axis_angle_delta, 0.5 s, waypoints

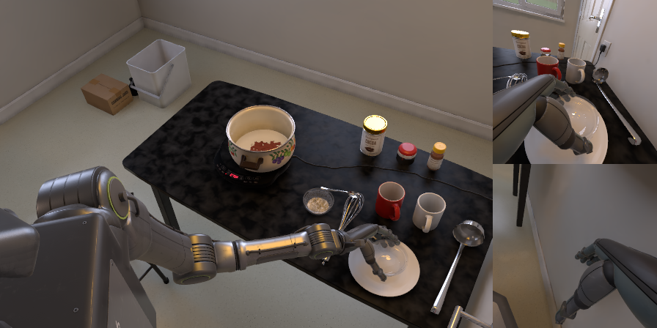R 345 -192 499, 0 0 -100, 100 0 0, 114, tips 18 -13 147, 25 124 148, 5 125 149, -15 125 145, -33 123 122. L 707 394 803, 56 -43 -71, -61 -79 0, 102, tips 18 4 148, 25 -117 149, 5 -114 149, -15 -110 145, -33 -111 128. Camera 293 -176 1911, 6 68 -73, 98 -17 -8

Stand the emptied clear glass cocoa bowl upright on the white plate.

right rotation: 0.71 -0.70 -0.02 0.1
left position: 0.0 0.1 -1.2; gripper: 8.9; thumb: 0.1 -0.3 0.1; index: 0.0 0.2 0.1; middle: 0.0 0.0 0.0; ring: 0.0 0.0 0.0; little: 0.0 0.0 0.0
